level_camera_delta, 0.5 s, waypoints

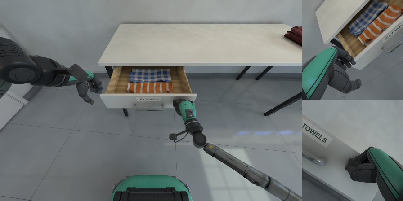R 143 455 336, -14 59 80, -10 -81 58, 0, tips 34 65 103, 21 43 64, 5 40 64, -9 37 59, -22 38 55. L -219 298 256, -1 100 -5, -14 -5 -99, 41, tips 15 -19 124, 21 -75 125, 4 -75 126, -13 -75 122, -28 -77 109. Base. Head 0 35. Camera 1150, 0 79 61, 100 0 0

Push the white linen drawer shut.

R501500536499501500500t499502500i500500500m500500500r500500500l499499500 L500501501500500500499t500500500i500500500m500500500r500500500 B500500500
